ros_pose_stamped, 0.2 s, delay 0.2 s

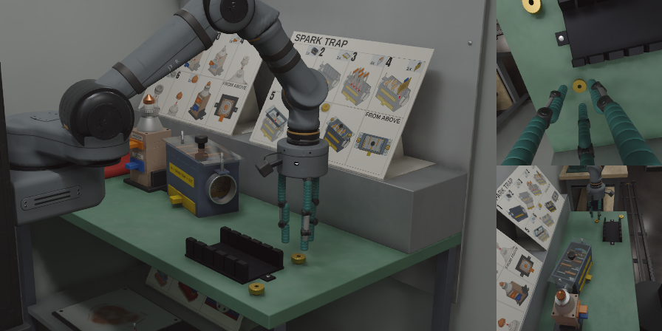R 471 -269 55, 0 0 -100, -50 86 0, 44. Camera -563 -1228 625, 65 70 -29, 73 -68 1
pose: {position: {x: 0.4707, y: -0.2693, z: 0.0550}, orientation: {x: 0.260, y: -0.966, z: 0.000, w: 0.002}}
gripper: {position: 0.0436}

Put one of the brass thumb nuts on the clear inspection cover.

pose: {position: {x: 0.4699, y: -0.2686, z: 0.0180}, orientation: {x: 0.260, y: -0.966, z: -0.001, w: 0.002}}
